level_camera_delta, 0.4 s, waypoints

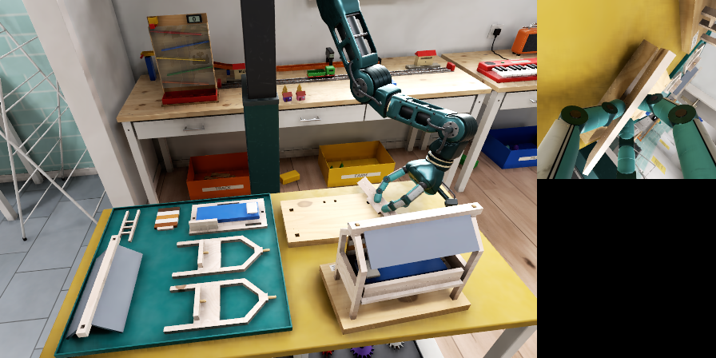R 282 579 632, -78 58 -23, -55 -82 -17, 17, tips 0 -10 152, 18 10 156, -17 10 156. Base. Camera 619, -2 61 79, 100 4 0

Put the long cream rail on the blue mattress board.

R499493500500500500485t500507497i497498499m503498499 B500500500
